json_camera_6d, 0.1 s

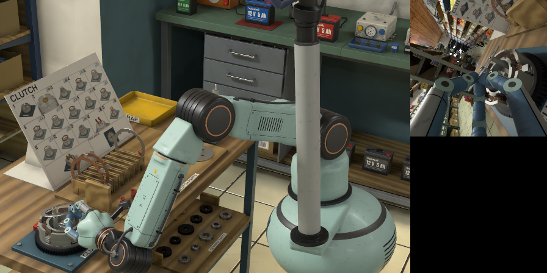R -319 187 1657, -63 -29 72, 1 92 39, 0, tips 0 -8 147, 6 5 146, -6 5 146. Base. Camera 1049, 3 -89 -46
{"arm": {"position": [-0.319, 0.187, 1.657], "rotation": [0.780, -0.251, 0.574, 0.013, 0.923, 0.385], "gripper": 0.000, "thumb": [0.000, -0.008, 0.147], "index": [0.006, 0.005, 0.146], "middle": [-0.006, 0.005, 0.146]}, "base": [0.000, 0.000, 0.000]}

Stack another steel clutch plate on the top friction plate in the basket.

{"arm": {"position": [-0.319, 0.189, 1.657], "rotation": [0.777, -0.253, 0.577, 0.008, 0.920, 0.393], "gripper": 0.000, "thumb": [0.000, 0.002, 0.142], "index": [-0.003, -0.003, 0.139], "middle": [0.003, -0.003, 0.140]}, "base": [0.000, 0.000, 0.000]}
